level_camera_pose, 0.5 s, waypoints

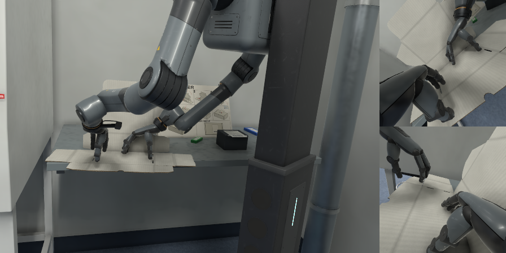R -181 404 1207, -14 94 -32, -98 -8 21, 95, tips 18 -10 123, 29 101 125, 6 103 125, -18 105 120. L -295 366 1070, -6 99 13, 9 14 -99, 60, tips 17 -9 124, 27 -85 125, 6 -85 124, -16 -86 121. Base. Camera 1224, 2 22 97, 100 -8 0
R455601552486594468402492521095t500500500i500500500m500500500r500500500 L426592517494599513509514401060t500500500i500500500m500500500r500500500 B500500500

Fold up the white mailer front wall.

R454602552486594468402492521093t499502500r500497502 L428595510506594535484535408060t500499500i500501500m500501500r500499500
